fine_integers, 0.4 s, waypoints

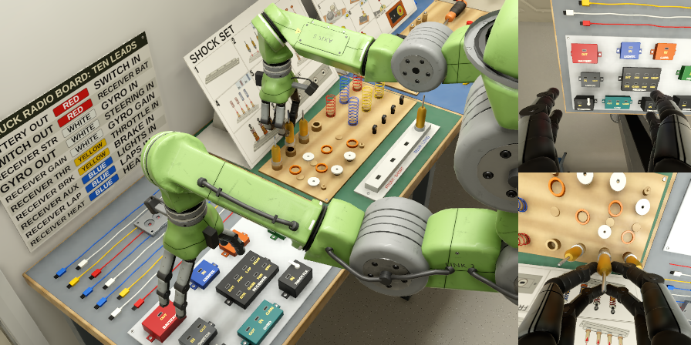R 643 -136 82, 0 0 -100, -20 98 0, 14, tips 19 -15 146, 18 15 146, -18 6 143, -18 -6 143. L 472 311 151, 0 0 -100, 0 -100 0, 126, tips 18 74 147, 18 -74 147, -18 -74 147, -18 74 147. Base. Camera 3 664 910, 49 -54 -69, -79 -61 -8
64252,-13649,8206,-3168,31238,-28,1432,1874,-1503,14625,1842,1529,14618,-1842,609,14267,-1842,-593,14287,47233,31103,15145,31400,0,7,12610,1842,7400,14658,1842,-7406,14654,-1842,-7406,14654,-1842,7407,14654,0,0,0

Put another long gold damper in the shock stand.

60614,-16266,11196,-3167,31263,-36,0,1873,-343,14131,1842,-158,13916,-1842,-72,13959,-1842,-4,14047,47211,31106,15154,31394,-1,7,12610,1842,7401,14657,1842,-7407,14654,-1842,-7406,14654,-1842,7408,14653,8,12,2
